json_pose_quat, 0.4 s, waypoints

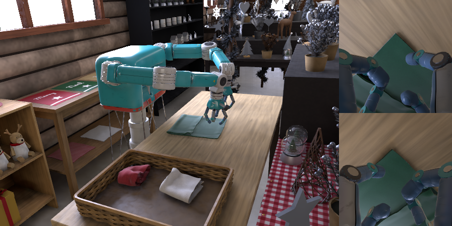R 502 -122 888, -7 0 -100, -100 -2 7, 37, tips 0 -28 121, 19 0 91, 0 23 123, -19 0 91. L 497 97 888, -8 0 -100, 100 2 -8, 37, tips 0 27 121, 19 0 91, 0 -23 123, -19 0 91. Base. Camera 819 -1377 1445, -38 85 -36, 92 38 -7
{"right": {"position": [0.502, -0.122, 0.888], "rotation": [0.025, 0.715, -0.698, -0.025], "gripper": 0.037, "thumb": [0.000, -0.028, 0.121], "index": [0.019, 0.000, 0.091], "middle": [0.000, 0.023, 0.123], "ring": [-0.019, 0.000, 0.091]}, "left": {"position": [0.497, 0.097, 0.888], "rotation": [0.027, -0.699, -0.714, 0.027], "gripper": 0.037, "thumb": [0.000, 0.027, 0.121], "index": [0.019, 0.000, 0.091], "middle": [0.000, -0.023, 0.123], "ring": [-0.019, 0.000, 0.091]}, "base": [0.000, 0.000, 0.000]}

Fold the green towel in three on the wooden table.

{"right": {"position": [0.507, -0.122, 0.812], "rotation": [0.025, 0.715, -0.698, -0.024], "thumb": [0.000, -0.027, 0.121]}, "left": {"position": [0.500, 0.101, 0.811], "rotation": [0.027, -0.698, -0.715, 0.027], "middle": [0.000, -0.024, 0.123], "ring": [-0.020, 0.000, 0.091]}}
